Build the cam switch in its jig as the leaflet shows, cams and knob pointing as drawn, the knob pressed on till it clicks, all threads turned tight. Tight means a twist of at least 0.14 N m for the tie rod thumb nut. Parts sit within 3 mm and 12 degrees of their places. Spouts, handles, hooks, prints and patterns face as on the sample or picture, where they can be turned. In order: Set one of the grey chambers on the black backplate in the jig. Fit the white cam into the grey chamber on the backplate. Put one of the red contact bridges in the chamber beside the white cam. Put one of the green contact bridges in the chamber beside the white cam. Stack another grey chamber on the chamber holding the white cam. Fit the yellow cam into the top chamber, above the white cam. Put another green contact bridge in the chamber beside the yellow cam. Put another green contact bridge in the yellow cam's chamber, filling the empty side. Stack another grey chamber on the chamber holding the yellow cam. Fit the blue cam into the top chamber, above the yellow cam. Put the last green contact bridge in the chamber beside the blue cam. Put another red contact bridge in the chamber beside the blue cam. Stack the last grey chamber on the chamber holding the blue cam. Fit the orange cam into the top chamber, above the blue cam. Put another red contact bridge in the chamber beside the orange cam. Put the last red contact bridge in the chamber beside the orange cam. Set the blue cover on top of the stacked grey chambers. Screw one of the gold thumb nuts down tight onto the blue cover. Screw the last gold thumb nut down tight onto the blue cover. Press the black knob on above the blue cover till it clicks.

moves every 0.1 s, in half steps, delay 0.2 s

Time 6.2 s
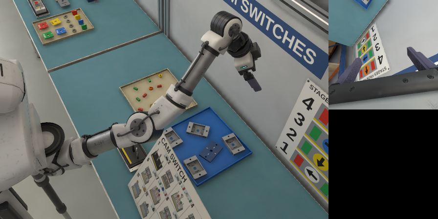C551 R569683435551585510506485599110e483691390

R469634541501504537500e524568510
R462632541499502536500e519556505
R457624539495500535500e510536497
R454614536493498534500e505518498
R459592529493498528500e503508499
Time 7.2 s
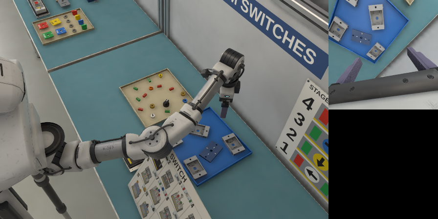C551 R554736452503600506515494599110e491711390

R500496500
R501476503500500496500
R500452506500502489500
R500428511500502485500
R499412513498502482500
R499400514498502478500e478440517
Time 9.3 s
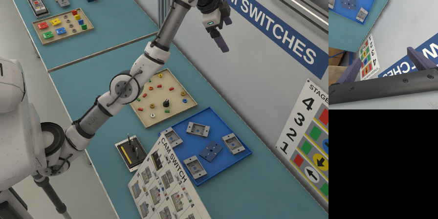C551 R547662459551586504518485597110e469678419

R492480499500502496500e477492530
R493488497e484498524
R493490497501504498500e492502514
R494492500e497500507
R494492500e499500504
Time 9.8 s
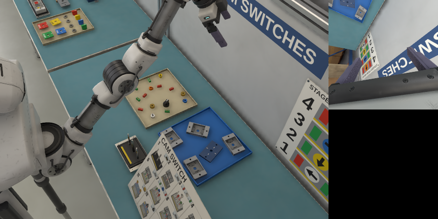C551 R545657460554584504518484597110e464677426

R494498500500502500500e498502506
R496508499501504503500e496502511
R497516503500502504500e492510525
R499524504500502506500e492520538
R499532502498502506500e494530547
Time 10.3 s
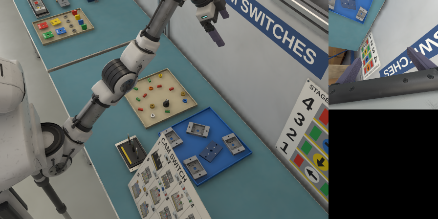C551 R544657460553585503521483596110e463677428

R502548501497502507500e494540554
R500558500498502510500e493544555
R499562502498502510500e493542551
R498556499498502510500e493538540
R500536500e496522522
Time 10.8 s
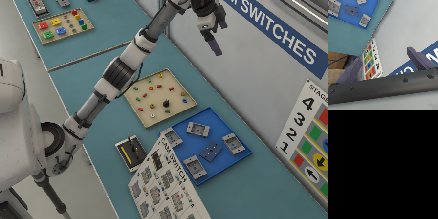C551 R544667460548588503522485596110e461685441

hold
hold
hold
hold
R498502499500500500460
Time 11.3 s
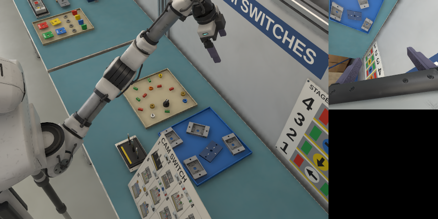C551 R544675460544590502523487596110e460690446

R496520500499500502460
R492546503500502506460e489532534
R490576505500502511500e481550548
R485596505499500513470e476560555
R483606504499500513500e467560556
R481608503499502514500e456544551
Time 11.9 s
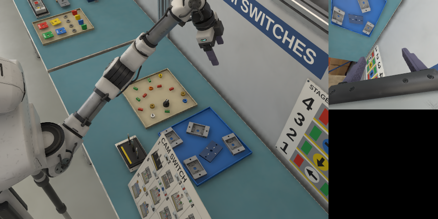C551 R542684461540591502525487596080e458697452

R481610503499502514500e449530547
R482610502499502514500e448518540
R482612502499500514500e455512532
R484610502499500514500e466522525
R485610500499502514500e470522521
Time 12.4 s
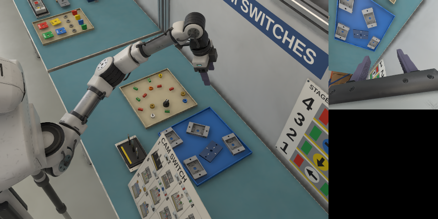C551 R538713462529596501527491596064e447708466

R486610499499502514500e478528517
R486610499499500514500e488536515
R486610497499500514500
R490610492501502513500
R494610487501502513500
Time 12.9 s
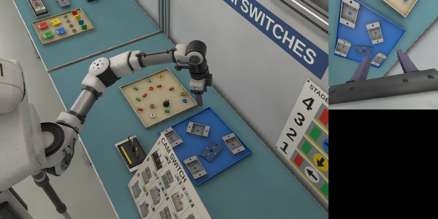C551 R534742462516599500528495596064e440715471

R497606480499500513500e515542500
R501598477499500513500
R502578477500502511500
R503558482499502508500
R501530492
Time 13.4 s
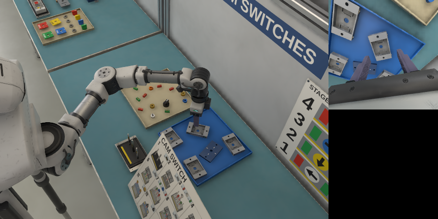C551 R533770458504600500529499596064e442727472

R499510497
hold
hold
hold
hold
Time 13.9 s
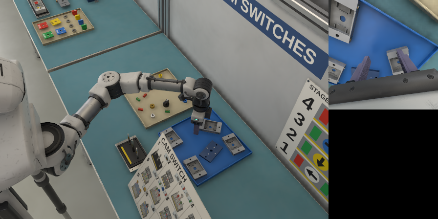C551 R533778456500600500530500595064e444731471

R515500506500498500500
R533502513502496501500
R551502518502494501500
R560502522502494501500e552490467
R555502519502494501500e550490466
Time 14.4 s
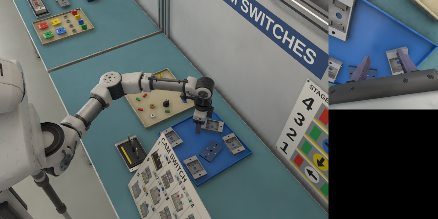C551 R536778457500600500528500596064e447731470

R541502516503496499500e538494474
R522502509
R509500504501498498500
hold
R500500500500500500500
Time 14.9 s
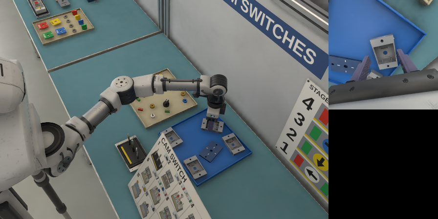C551 R548779461500600501524499597064e458730462

hold
R500502500
R506512502
R509524504
R508526501
R504522501
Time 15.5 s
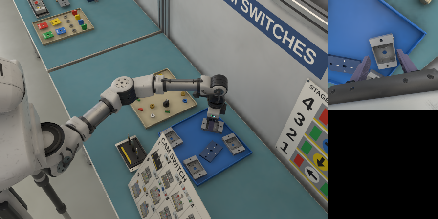C551 R548780462500600501524499597064e459730462

R500518500
R500518500
R500512500
hold
hold
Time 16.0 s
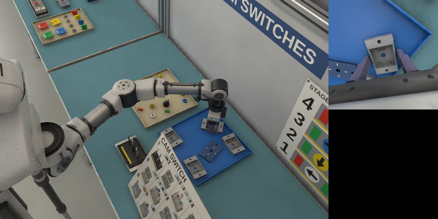C551 R549785462500600501524499597064e459734462

R500500500500500500487
hold
hold
hold
hold
R500500500500500500495
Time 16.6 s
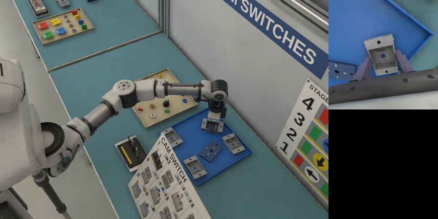C551 R549786462500600501524499597056e459734462

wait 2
R500482500
R496460499
R478438491500506500500e480466513
R455432482500512500500e459462527
R429440474500520500500e442474539
R411458465499524502500e429486543
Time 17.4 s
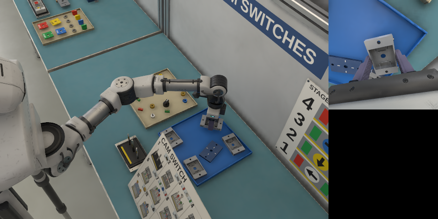C551 R546777461500600502527498596056e458730463

R401470461497526501500e423492543
R398472460497528501500e418494539
R398470460499528502500e421478531
R398470460499528502500e420460524
R400470459499528502500e421466520
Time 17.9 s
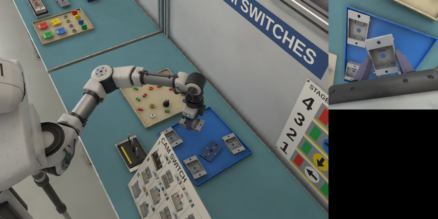C551 R523767451501600501548499588056e439726473

R398472458499528502500e425476516
R398474460499528502500e421464510
R398480460497528501500e418466506
R397488457497528501500e422486506
R398496458497530501500e427504506
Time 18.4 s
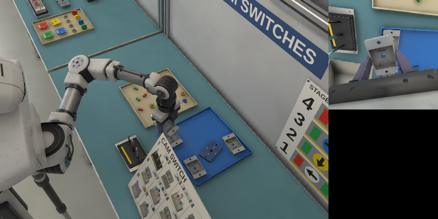C551 R499761441500600502566499575056e418717478

R400504460499528502500
R405508463499526502500
R424508470499522502500
R447506477499516502500e463512501
R473502487e478502500
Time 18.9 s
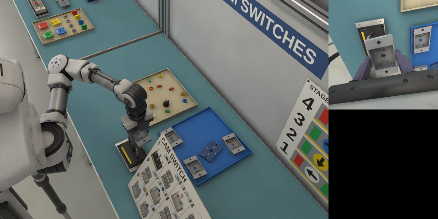C551 R471760430500600501584500555056e399717479

hold
R500500500498500499500
hold
hold
R500504500
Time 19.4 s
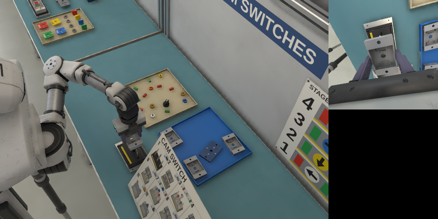C551 R466761428499600500586500550056e394719479

R501510503502500501500
R501514503
R500516500
R500522500
R500524500
